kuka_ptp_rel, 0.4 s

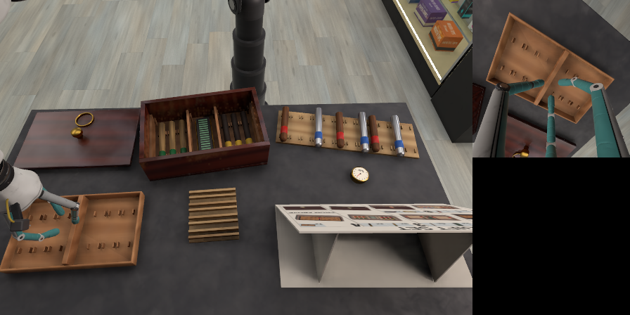R joints 58 87 -74 53 -81 76 -96, 375 -764 930, 0 0 -100, -49 -87 0, 36, tips 0 -24 200, 21 12 199, -21 12 200. Torso joints 439. Base. Camera 775 -543 1541, -45 27 -85, 54 84 -2

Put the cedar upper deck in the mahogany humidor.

PTP_REL {A1 -1.76, A2 -1.96, A3 -0.77, A4 -2.53, A5 1.35, A6 -2.22, A7 -1.08}
GRIP(35.4)
